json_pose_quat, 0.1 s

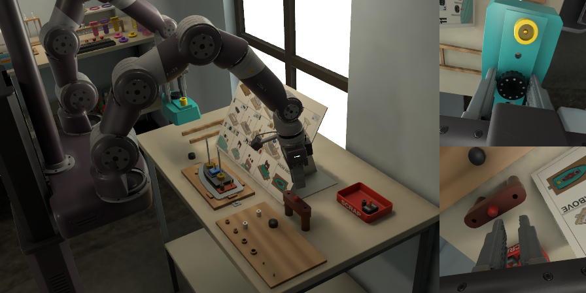R 486 -298 933, 11 -4 -99, 37 93 0, 20. L 358 189 1041, 0 0 -100, -100 0 0, 42. Base. Camera -113 -1151 1664, 36 79 -51, 88 -46 -10
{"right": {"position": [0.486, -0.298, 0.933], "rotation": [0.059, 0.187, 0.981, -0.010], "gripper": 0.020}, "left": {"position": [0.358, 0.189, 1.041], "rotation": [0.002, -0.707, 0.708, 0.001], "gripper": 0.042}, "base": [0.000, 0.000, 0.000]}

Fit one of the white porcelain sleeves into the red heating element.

{"right": {"position": [0.449, -0.282, 0.926], "rotation": [0.034, 0.408, 0.912, 0.002]}, "left": {"position": [0.359, 0.189, 1.042], "rotation": [0.002, -0.707, 0.708, 0.000], "gripper": 0.031}}
